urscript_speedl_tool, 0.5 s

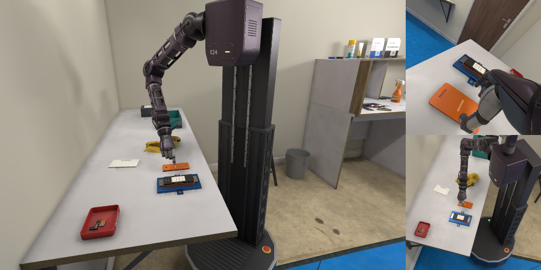R -135 451 911, 16 99 2, 19 -1 -98, 43, tips 13 1 99, 12 77 100, 6 37 62, -9 34 55, -18 34 50. Base. Camera 1257, 0 34 94, 100 1 0

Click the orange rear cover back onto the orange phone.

speedl(in_tool([-0.004, -0.006, 0.018, 0.01, -0.01, 0.00]), a=5)
rq_move(120)
set_thumb([0.000, 0.000, 0.000])
set_index([0.000, 0.000, 0.000])
set_middle([0.000, 0.000, 0.000])
set_ring([0.000, 0.000, 0.000])
set_little([-0.001, -0.002, 0.001])
set_base([0.000, 0.000, 0.000])
